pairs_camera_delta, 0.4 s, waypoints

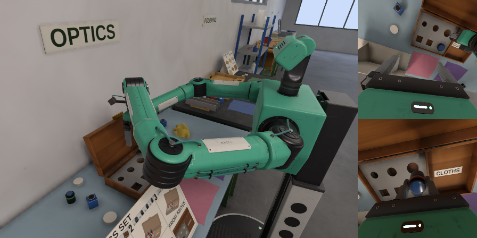R -192 144 1173, -6 87 48, 46 -40 79, 45. L -173 66 881, -6 87 48, 32 -44 84, 110. Base. Camera 829, 6 -87 -48

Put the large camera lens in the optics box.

R: position x=-20 y=+38 z=+9 rotation rx=+0.0 ry=-0.2 rz=+0.3 grip=-10 | L: position x=+0 y=+0 z=+0 rotation rx=+0.0 ry=+0.0 rz=+0.1
